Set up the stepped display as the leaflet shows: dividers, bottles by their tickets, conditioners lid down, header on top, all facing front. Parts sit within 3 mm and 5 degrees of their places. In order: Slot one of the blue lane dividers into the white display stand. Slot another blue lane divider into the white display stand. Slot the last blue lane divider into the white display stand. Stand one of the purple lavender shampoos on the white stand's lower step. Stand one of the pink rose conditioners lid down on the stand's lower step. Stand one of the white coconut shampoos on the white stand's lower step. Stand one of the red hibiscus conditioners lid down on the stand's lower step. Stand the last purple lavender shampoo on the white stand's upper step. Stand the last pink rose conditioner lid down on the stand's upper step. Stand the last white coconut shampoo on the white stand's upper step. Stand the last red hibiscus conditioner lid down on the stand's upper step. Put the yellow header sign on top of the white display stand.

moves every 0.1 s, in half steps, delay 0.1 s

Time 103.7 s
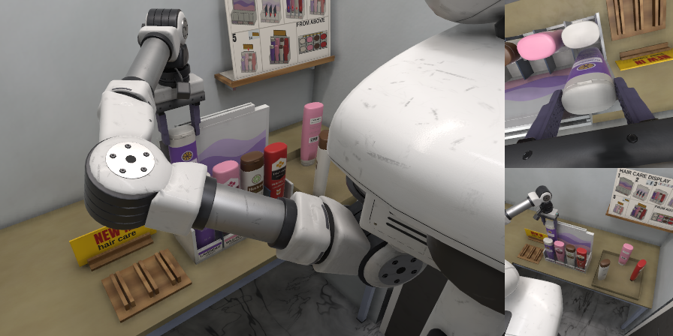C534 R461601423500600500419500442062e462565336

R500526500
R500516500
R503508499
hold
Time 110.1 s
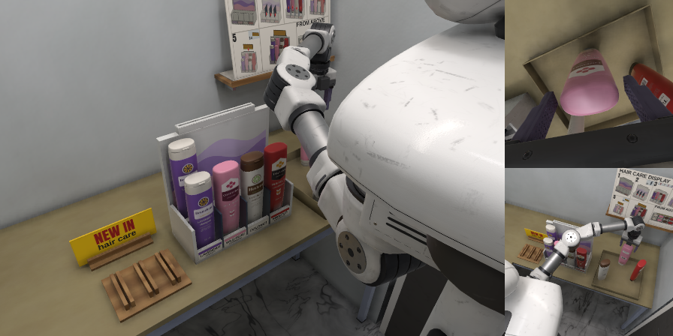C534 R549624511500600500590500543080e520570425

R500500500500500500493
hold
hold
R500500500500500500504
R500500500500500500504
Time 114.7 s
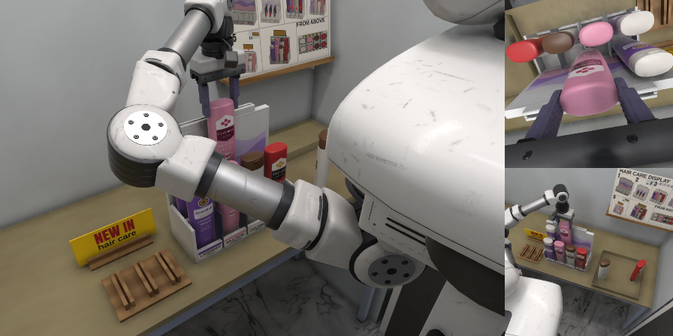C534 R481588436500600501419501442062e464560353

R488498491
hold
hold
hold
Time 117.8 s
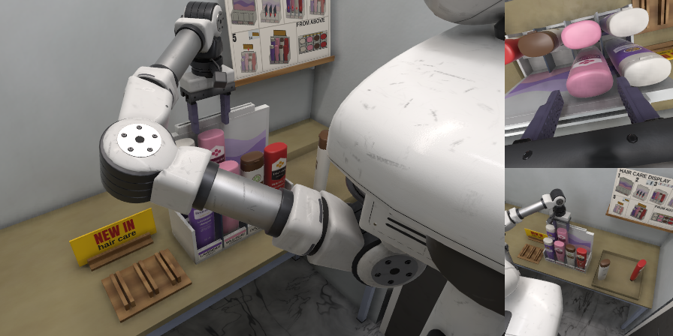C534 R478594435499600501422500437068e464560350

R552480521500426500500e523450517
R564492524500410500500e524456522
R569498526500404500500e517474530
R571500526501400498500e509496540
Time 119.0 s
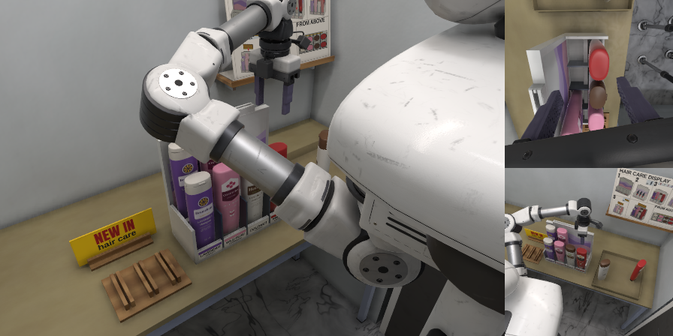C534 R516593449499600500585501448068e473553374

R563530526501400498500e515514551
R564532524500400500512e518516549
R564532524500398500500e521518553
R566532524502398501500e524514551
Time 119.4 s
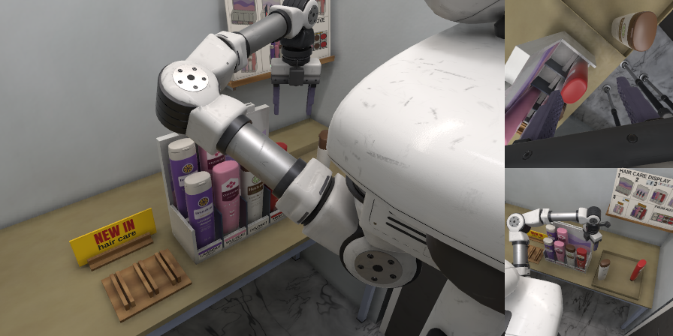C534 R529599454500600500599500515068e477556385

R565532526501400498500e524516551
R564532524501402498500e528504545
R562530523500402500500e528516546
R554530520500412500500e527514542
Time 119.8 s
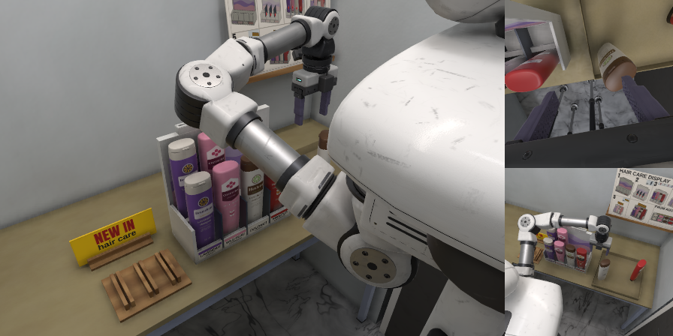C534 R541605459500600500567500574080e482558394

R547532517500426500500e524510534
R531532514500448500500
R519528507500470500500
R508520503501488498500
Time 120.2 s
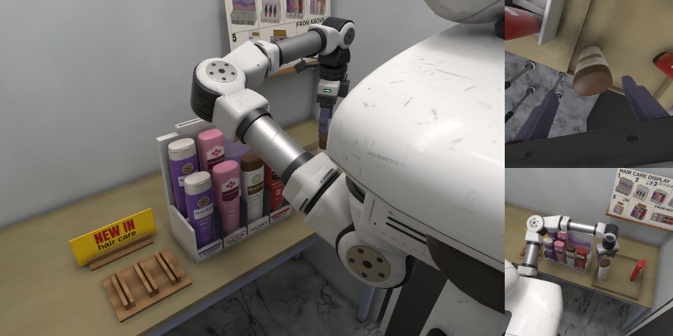C534 R549611462500600500529500596080e486560399

hold
hold
hold
hold
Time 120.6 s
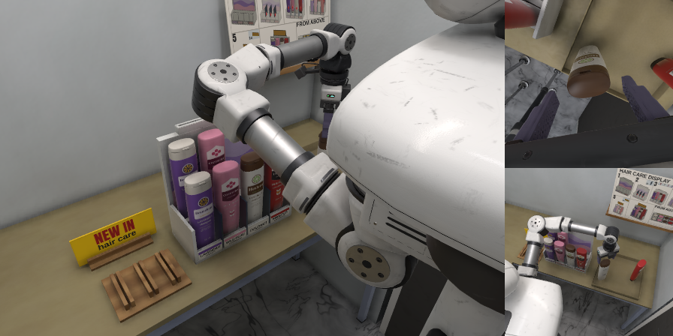C534 R550613463501600500524500597080e486560400

R501512498499500502500
R501524498
R503536499
R502540501
R500536500
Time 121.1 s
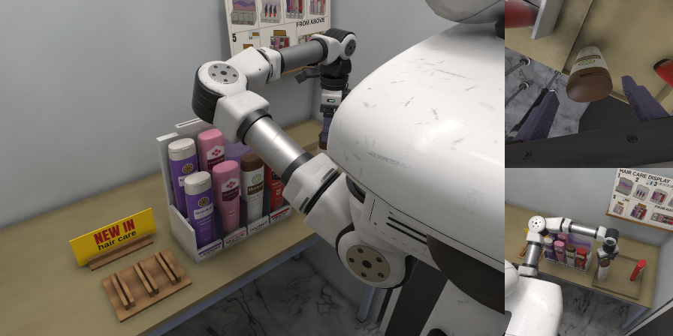C534 R551617462500600500524500597080e486562400

R500528500500500500493
R500514500
hold
R500500500500500500493
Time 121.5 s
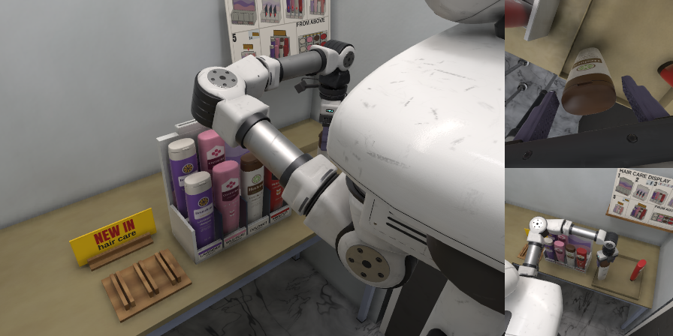C534 R551623462500600500524500597073e485564401

hold
R500500500500500500493
hold
R500500500500500500493
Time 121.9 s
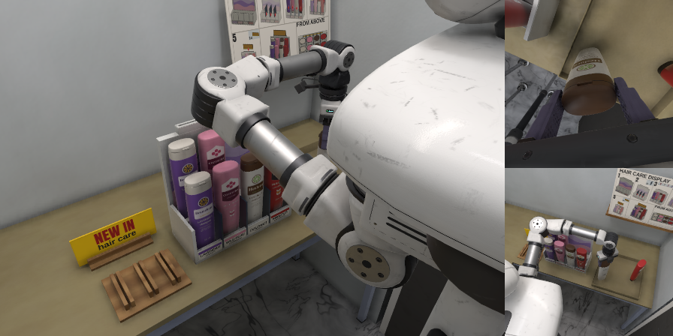C534 R551623462500600500524500597062e485564401

hold
hold
R500498500500500500504
R500486500
R500470500
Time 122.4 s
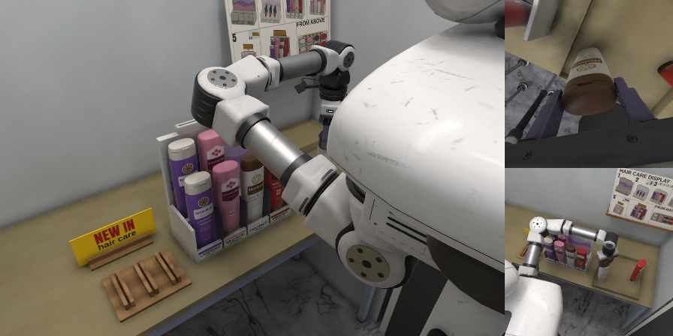C534 R551623462500600500524500597062e485564401

R500450500500502500500
R501438498500508500500
R501444498500528500500
R500458500500550500500
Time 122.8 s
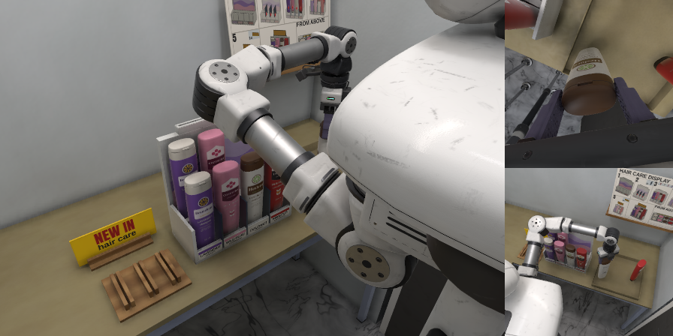C534 R551614462500600499528501596062e486560400

R500466500500574500500
R500462500501588498500
R501458498501596498500e498522510
R500458500501598498500e500520511
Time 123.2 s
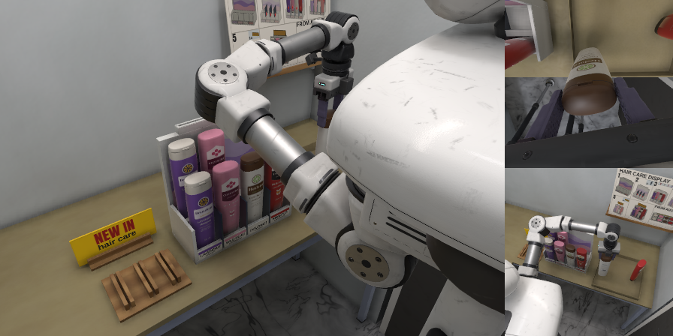C534 R551606462500600500572500569062e487561401

R500458500500600500500
R500458500500600500500
R501458498501600498500
R501458498501600498500e507484498
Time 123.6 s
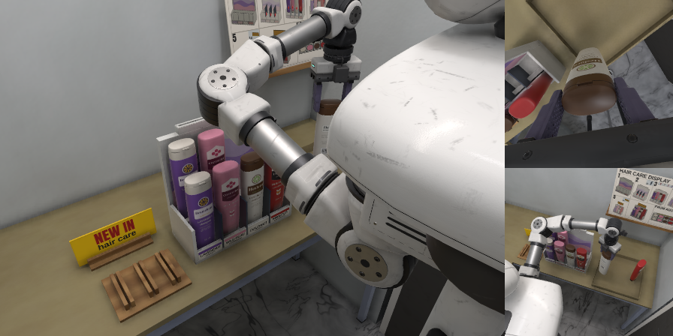C534 R551597462500600500600500498062e488564404

R498460499501600498500e507482498
R495462502502598501500
R492468505502598501500e504492500
R486474510500598500500e503490497
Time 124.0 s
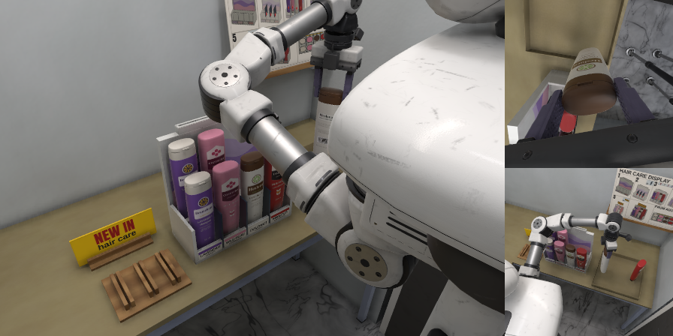C534 R550591462500600500582500442062e489562404

R479480511500600500500e500490494
R475486514500600500500e498492493
R470494519500600500500e497500497
R467496520500598500500e496496494
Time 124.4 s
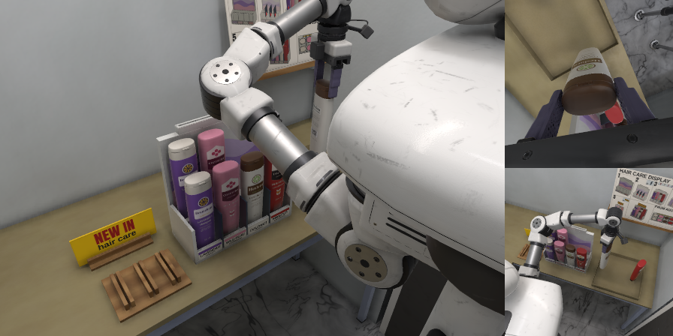C534 R545587466500600500518500402062e489560403

R466498522500598500500e495502496
R467498520500598500500e496504499
R467500520500596500500e496498494
R464500517500588500500e496498494
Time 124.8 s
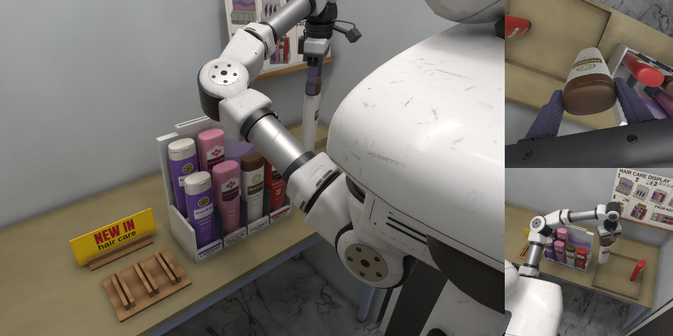C534 R539587469501600500459500409062e488561402

R458498504500574500500e485508488
R447498489500558500500e473498469
R427498467500536500500e456488441
R411498446500518500500e443492423
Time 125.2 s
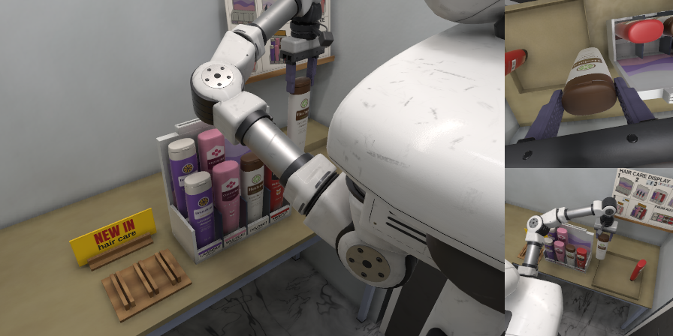C534 R529588469500600500422500438062e485561399

R405498435
R402498432500502500500
R404500432e454490404
R407498435e463486405
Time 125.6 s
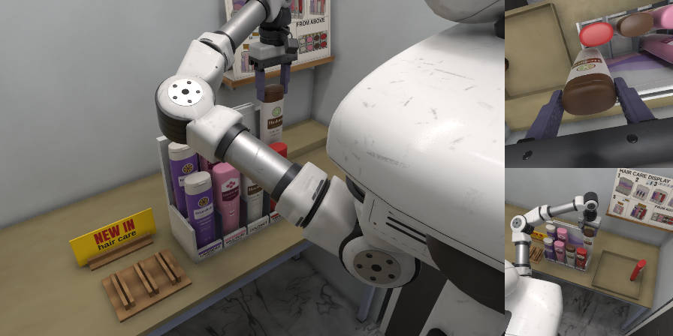C534 R510588456501600501419501442062e474561384

R421498443e472492421
R438498456
R457500471
R473498481
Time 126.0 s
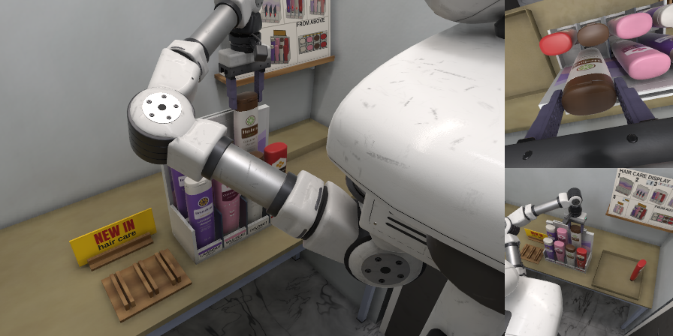C534 R496588446501600500419501442062e467560367

R488498491
hold
hold
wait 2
R497506501
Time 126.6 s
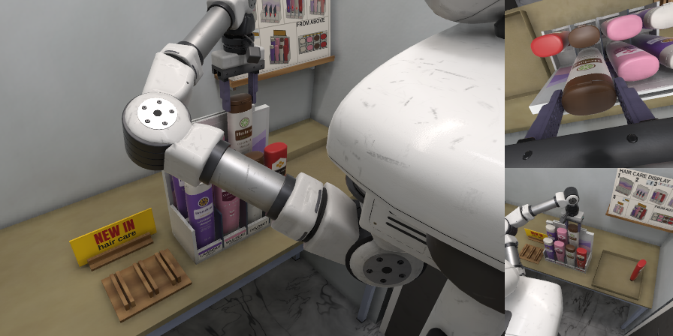C534 R493588444501600500419501442062e466561364

R495518502
R494532504
R494540504
R496548505
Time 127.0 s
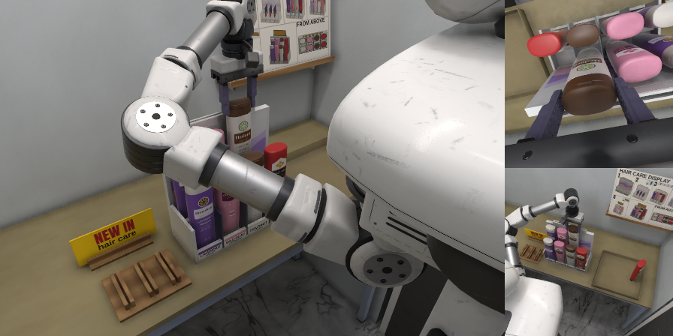C534 R492592445500600500419501442062e465563364

R497552503499500502500e495510492
R500550500e499492485
R498542499e500490487
R500528500
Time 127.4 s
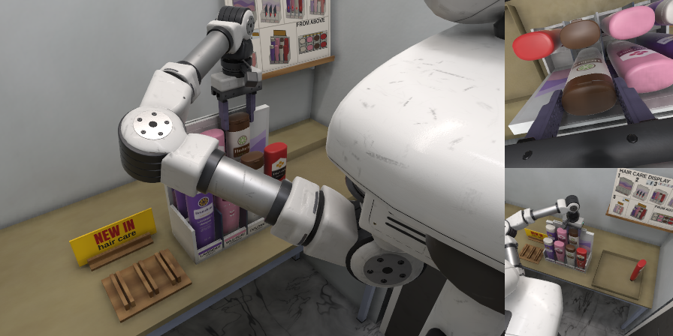C534 R492602446500600500419500442062e464565363

R500516500
R500506500
hold
hold
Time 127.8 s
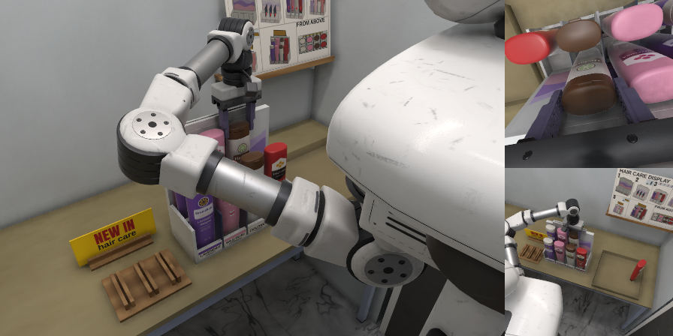C534 R492607445500600500419500442062e464566362

R500502500500500500514
R500502500500500500506
hold
hold
R500494500
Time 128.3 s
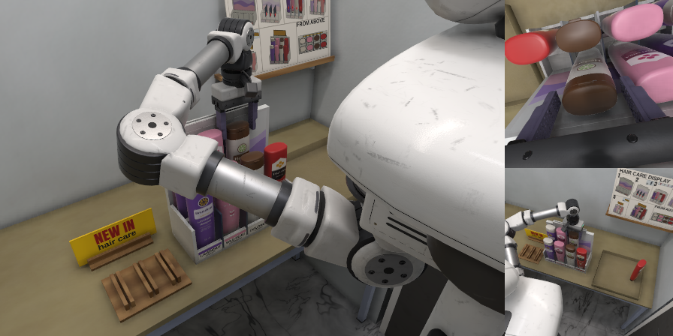C534 R492607445500600500419500442076e464566362

R499478497
R500458500
R504440501
R517438511500496500500
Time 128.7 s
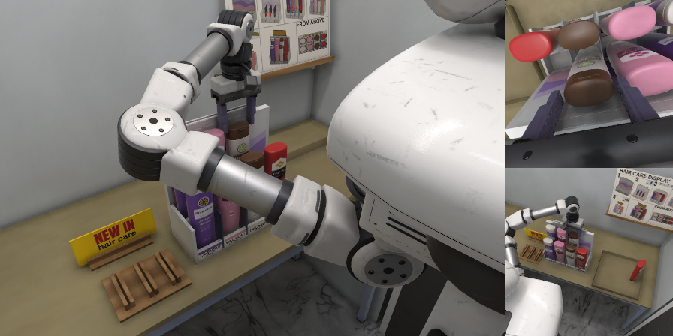C534 R492601445500600500419500442068e464564362

R536448524500488500500
R560470539500480500500
R580490555500472500500
R594508563500468500500
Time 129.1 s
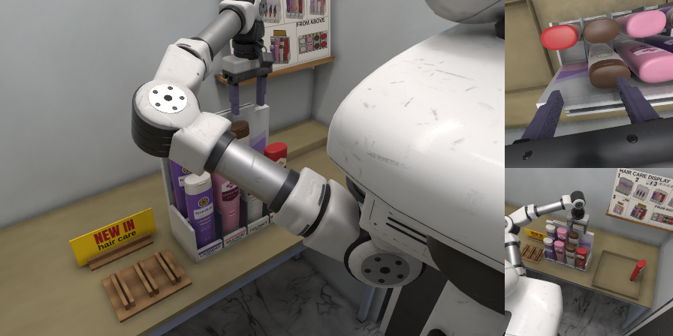C534 R500593451500600500425500434068e469558368

R599516567500468500500
R601520567500468500500
R601520567501468498500e552502585
R600522565503466499516e553516588
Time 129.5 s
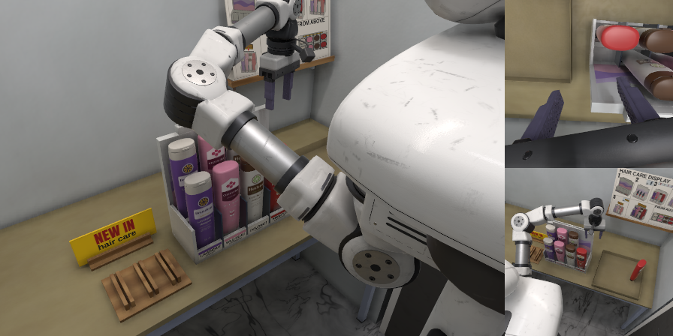C534 R522596466500600499444499417068e480555389

R599522567502466501500e559518584
R599522567502468501500e567510578
R599520567500468500500
R600522565501468498500
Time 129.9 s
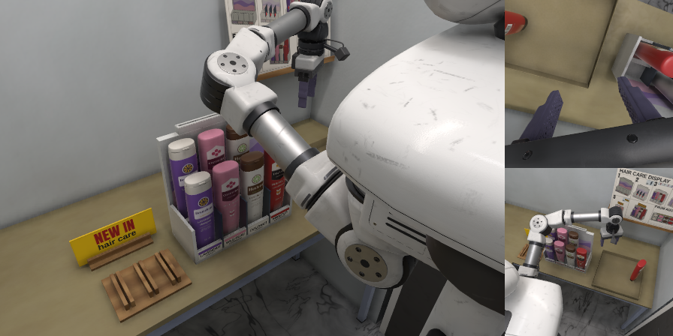C534 R542601479500600499465499406084e494557406

R600522565503468499500
R599522567502468501500
R599520567502466501500
R597522566500468500500
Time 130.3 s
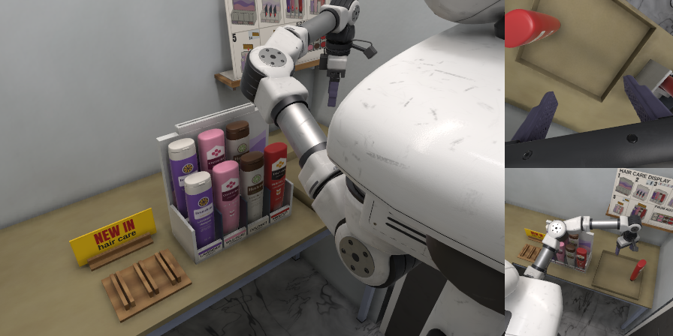C534 R560604491500600499484499401084e508559416

R594524563503468499500
R584526557503472499500
R570526547503478499500
R548524533502484501500
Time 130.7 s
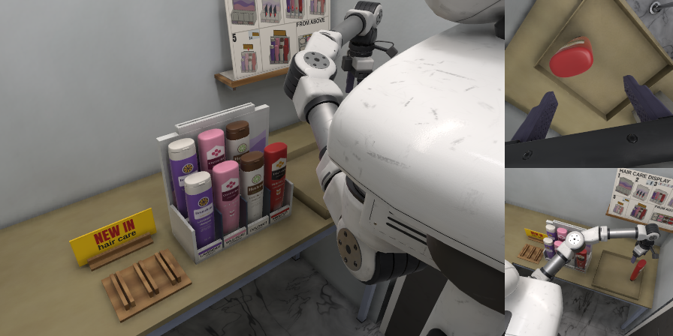C534 R579610504500600500507500400084e534565427

R527524519502490501500
R511516510
hold
hold
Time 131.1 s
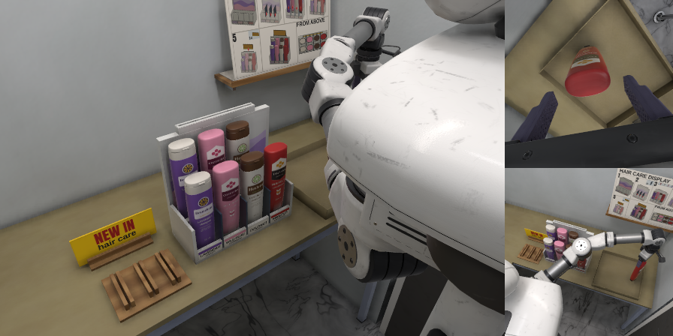C534 R583613507500600500511500401084e540568429

hold
R497512501
R497526501
R497542501
R500544500500502500500
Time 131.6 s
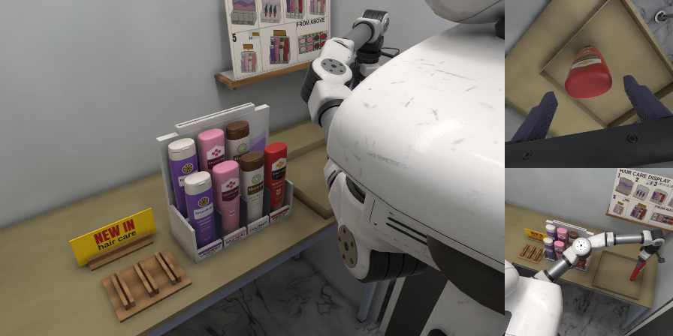C534 R583616507500600500511500401084e538570429

R500540500
R500528500500500500493
R500514500
hold
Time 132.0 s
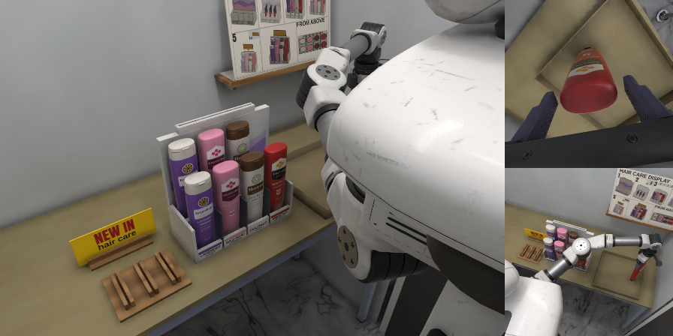C534 R583623507500600500510500401084e537572430

R500500500500500500493
R500500500500500500493
R500500500500500500493
R500500500500500500493
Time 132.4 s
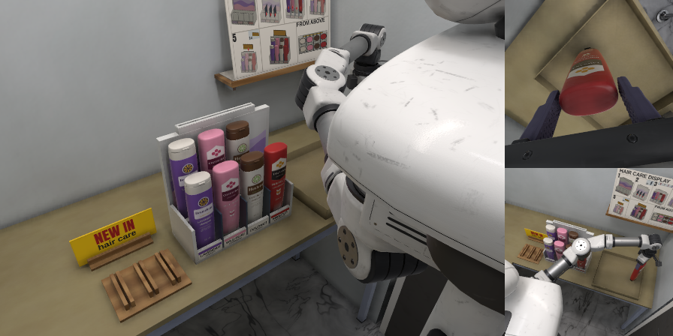C534 R583624507500600500511500401070e536572430

R500500500500500500493
R500500500500500500493
hold
R500498500500500500493
R500488500500500500504
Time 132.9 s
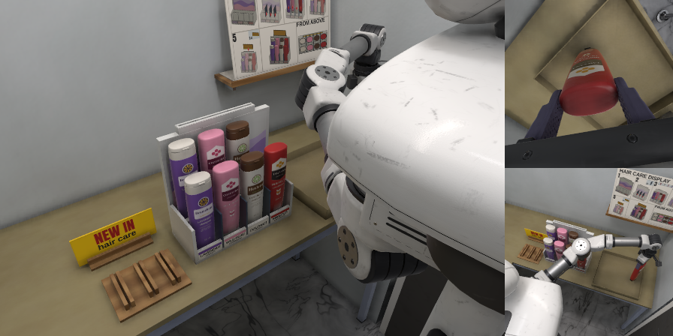C534 R583624507500600500511500401063e536572430

R500472500
R500444500500504500500
R501420498500508500500
R499398497501520498500
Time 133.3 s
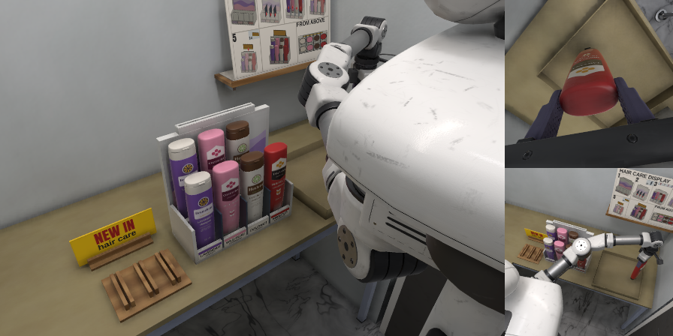C534 R583615507500600500508500400063e539568429

R494390493501534498500
R480394486500544500500
R464408476500546500500
R443428464500546500500
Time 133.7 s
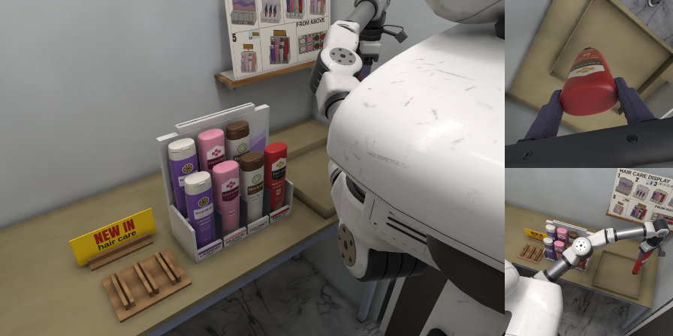C534 R579594505501600500481500402063e541560426

R426450451500548500500
R415472443500546500500
R410486439500542500500
R408496436500540500500e383484446
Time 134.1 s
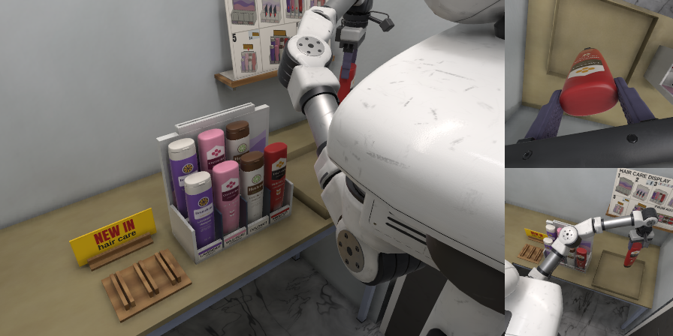C534 R565588495500600500455501411063e526555421

R407500435500540500500e392488441
R405500433498540499500
R405500435498538499500
R407500435498534499500
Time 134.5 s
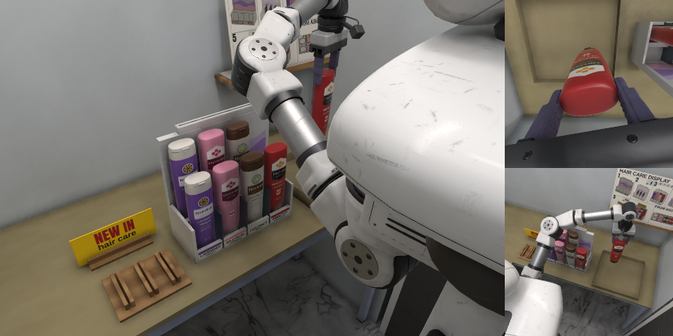C534 R545587481501600500429501429063e499553407

R407500435500530500500
R407500435500520500500
R407500435498512499500
R410502437
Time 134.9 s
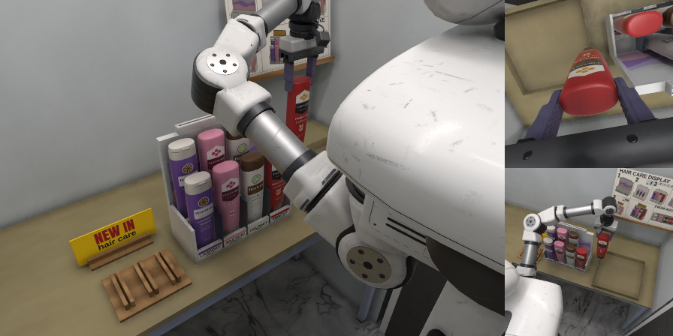C534 R528588469500600501420501441063e487554396

R417502442
R428500452
R444498462
R461500473
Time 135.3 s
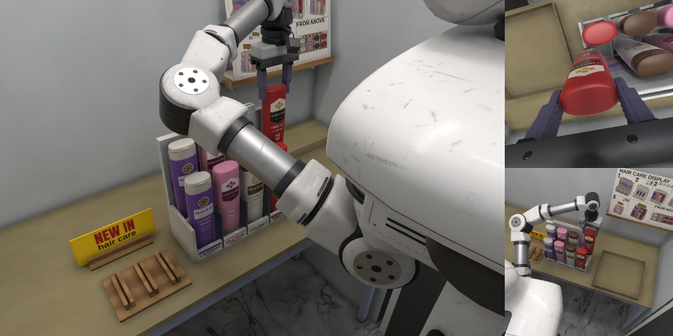C534 R513588458501600500419501442063e476557382

R477500483
hold
R496496499
hold
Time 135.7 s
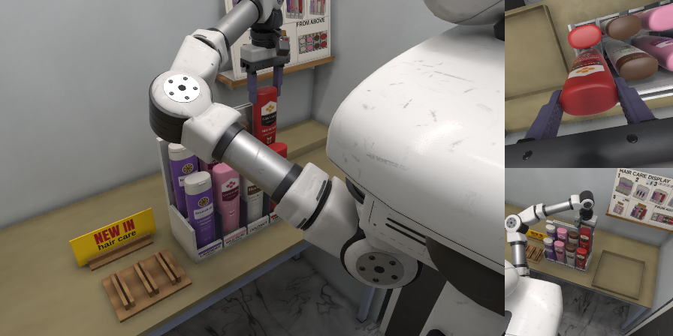C534 R508588455501600500419500442063e473558378

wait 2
R497508501
R497518503
R494532504
R493540506500502500500
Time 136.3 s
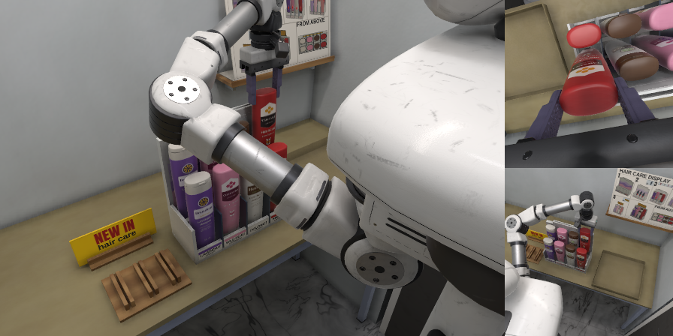C534 R508591456501600500419500442063e472559378

R494550504
R497554503e491518497
R500552500
R500542500499500502500
